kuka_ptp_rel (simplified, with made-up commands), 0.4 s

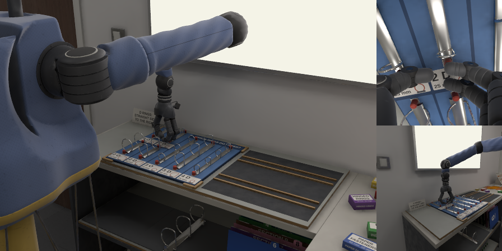R joints 97 17 -115 98 -66 6 -82, 721 9 816, -5 1 -100, -30 -96 1, 15, tips 0 -20 158, 15 16 155, -15 18 160. Torso joints 686. Base. Camera -735 -1113 1599, 77 52 -36, 56 -83 -1

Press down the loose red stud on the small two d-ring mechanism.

PTP_REL {A1 1.05, A2 -0.11, A3 -0.45, A4 0.30, A5 0.32, A6 0.86, A7 0.35}
GRIP(40.9)
SET_thumb({thumb_x 0.0, thumb_y -13.1, thumb_z 1.0})
SET_index({index_x 0.0, index_y 18.8, index_z 2.1})
SET_middle({middle_x 0.0, middle_y 13.7, middle_z -0.2})
